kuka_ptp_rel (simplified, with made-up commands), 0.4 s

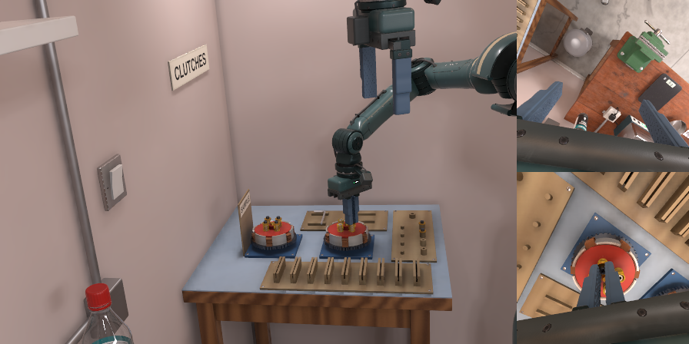R joints 60 77 -85 104 78 -68 94, 381 -407 85, 0 1 -100, 91 42 1, 8. L joints 139 22 -128 58 -45 103 -154, 516 213 537, 0 0 -100, 0 100 0, 110. Torso joints 501. Base. Camera 823 1022 724, -14 -94 -31, -98 18 -9

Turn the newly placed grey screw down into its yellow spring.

R: PTP_REL {A1 -2.66, A2 -0.49, A3 3.25, A4 -0.22, A5 -0.65, A6 -1.24, A7 46.81}
R: GRIP(23.4)
